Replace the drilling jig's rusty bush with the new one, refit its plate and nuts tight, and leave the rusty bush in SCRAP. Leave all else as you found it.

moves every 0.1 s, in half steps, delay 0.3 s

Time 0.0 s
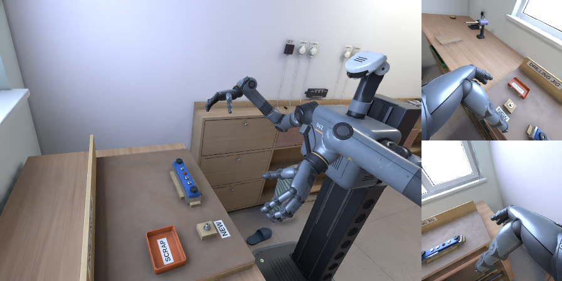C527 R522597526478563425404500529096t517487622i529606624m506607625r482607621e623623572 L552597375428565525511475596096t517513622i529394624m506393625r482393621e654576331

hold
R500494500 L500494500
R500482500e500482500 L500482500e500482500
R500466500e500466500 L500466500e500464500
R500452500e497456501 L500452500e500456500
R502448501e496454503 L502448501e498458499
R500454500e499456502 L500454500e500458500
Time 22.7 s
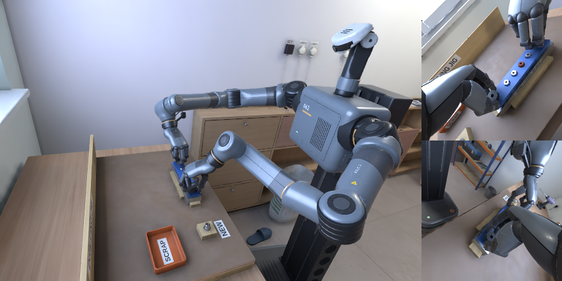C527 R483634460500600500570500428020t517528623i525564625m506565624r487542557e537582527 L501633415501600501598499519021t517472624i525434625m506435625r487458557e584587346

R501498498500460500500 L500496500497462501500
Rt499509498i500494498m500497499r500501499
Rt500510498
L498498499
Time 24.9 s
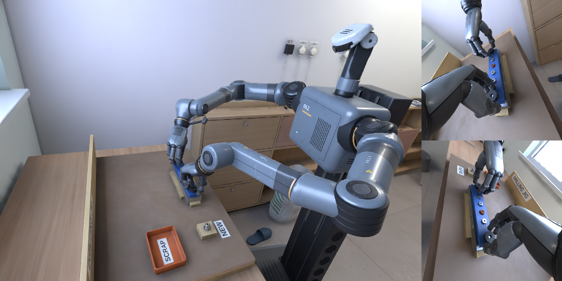C527 R483634460501600501468501405032t517523623i526571625m506571624r487541566e546576548 L501633415500600499562499421033t517478624i526429624m506429625r487460567e585574340

R496502503500608500500 L500502500501608498500t500499500
R496502503502614501500i500499500 L497500501500612500500t500498500m500501500
R500502500502608501500t500502500 L500500500500606500500t500496499i500501500
R501502498502594501500t501506499i500497499m500498500r500500499 L502500501499594497500t500492498i500503499m500503499r500500498
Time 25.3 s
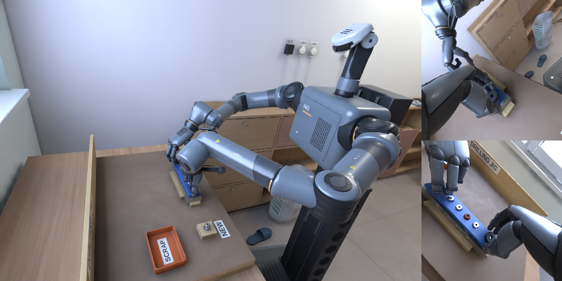C527 R483634459501600500420501440032t517523623i526571625m506571624r487540567e553591549 L501632415500600499506499400033t517478624i526429624m506429625r487460567e576576349

R503500499502562501500t500505500i499495500m500496501r500500501 L503500499498564499500t500494500i500504500m500505500r500499500
R502500501502526501500t500504500r500500501 L501500498498528499500t500500501i500504500r500500501
R502500501t500498500i500496500m500496500r500500501 Lt500503501m500504501r500500501
Rt500501500i500500499m500499500 Lt500499500i500499500m500500499
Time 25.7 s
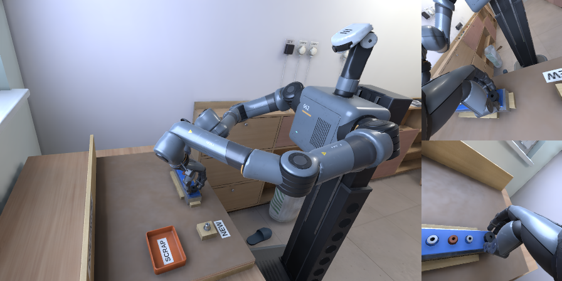C527 R483634459500600499402500520028t517525623i526569624m506570624r487540566e550602536 L501632416500600501429501429027t517474623i526431624m506431624r487460566e563576368

Rt500505499i500498499m500498499r500500498 L500500500497498501500t500494499i500501500m500501499r500500498
Rt500508499r500500497 Lt501489497i500503499m500503498r500500497
R500500500500478500500t500504499i500499500m500500499 L500500500500478500500t501489497r500500497
R500498500500446500500t501504499i500498500m500499500r500500497 L502500501500446500500t501490497i500505499m500505499r500500497e527502444
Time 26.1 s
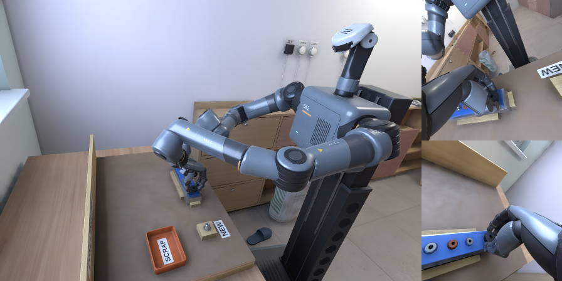C527 R483634460500600500403500526025t517525623i525567624m506566625r487540567e549603533 L501632416500600500425500434025t517474624i525432624m506434624r487460567e561576372

R499498502500416500500t501504499r500500497 L502498501500416500500r500500497
R499498502500396500500t500506499i500497500m500498500r500500497e519454571 L502498501500398500500r500500497
R501498503499390502500t500507498m500498499r500500497 L502498501500390500500r500500497
R499498502499394502500t500508498i500497499r500500497 L500498500500394500500r500500497
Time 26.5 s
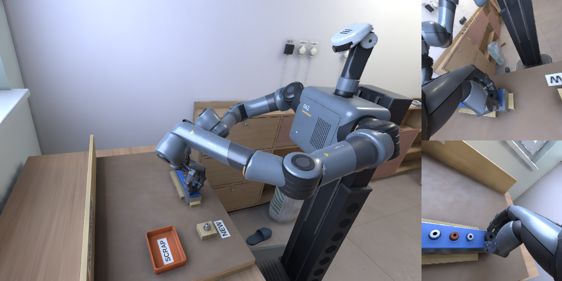C527 R483634459501600500400501499022t517527623i525566624m506566624r487540564e551601537 L501632415500600500446500416021t517472623i525433624m506435624r487460563e564576366

R499496502497400501500t500509498i500496498m500497498 L500498500500400500500e556480438
R497496501497406501500i500495498r500501498 L500498500499408502500r500499498
R497496501497410501500m500496499r500501498 L502498501499412502500e541496466
R498496499500414500500 L501498503501414503500
